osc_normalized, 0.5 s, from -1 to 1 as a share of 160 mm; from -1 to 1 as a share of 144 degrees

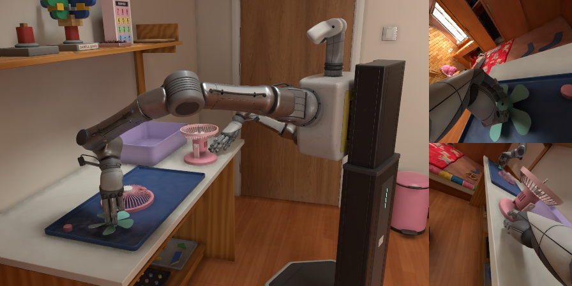R 574 -40 0, 1 5 -100, 10 99 6, 39, tips 30 105 101, 29 155 104, 5 165 110, -19 157 105. L 384 760 42, -5 3 -100, 86 -50 -5, 28, tips 15 -26 134, 26 -70 135, 7 -70 135, -11 -44 67. Base. Camera -539 1296 594, 64 -70 -30, -74 -67 -3

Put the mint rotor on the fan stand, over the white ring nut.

[0.000, 0.000, 0.000, 0.000, 0.000, 0.000, 0.53, 0.000, 0.000, 0.000, 0.000, 0.000, 0.000, 0.004, -0.012, 0.005, 0.000, 0.000, 0.000, -0.003, 0.005, 0.226, 0.000, 0.000, 0.000, 0.75, -0.004, -0.013, -0.004, 0.002, 0.007, -0.003, -0.003, 0.008, -0.001, 0.000, -0.007, -0.024, 0.000, 0.000, 0.000]
